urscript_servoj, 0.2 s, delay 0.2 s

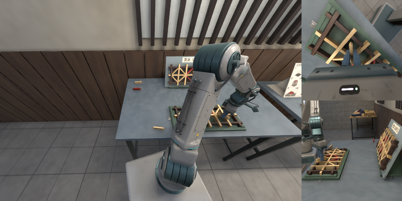R joints 32 29 -46 109 26 53 58, 238 -434 72, 0 0 -100, -52 85 0, 9. Torso joints 451. Base. Camera 0 127 622, 66 -19 -73, -28 -96 0
servoj([0.5612, 0.5109, -0.7965, 1.8969, 0.4569, 0.9219, 1.0187])
rq_move(234)
set_torso([0.451])
set_base([0.000, 0.000, 0.0000])

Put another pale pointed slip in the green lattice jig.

servoj([0.5763, 0.5231, -0.7950, 1.8933, 0.4674, 0.9206, 1.0189])
rq_move(255)
set_base([0.000, 0.000, 0.0001])
